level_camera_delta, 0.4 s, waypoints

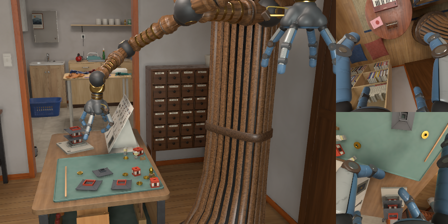R -377 545 1684, -8 100 4, -98 -9 16, 52, tips 0 -36 166, 144 0 160, 0 36 165, -146 0 157. L 393 114 1006, 0 100 0, -72 0 70, 195, tips 0 110 179, 110 0 179, 0 -110 179, -110 0 179. Base. Camera 721, 0 25 97, 100 -1 0

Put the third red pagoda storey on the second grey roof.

R591514468500533503501t500500500i503500497m500501501r500500500 L500500500500500500500 B500500500
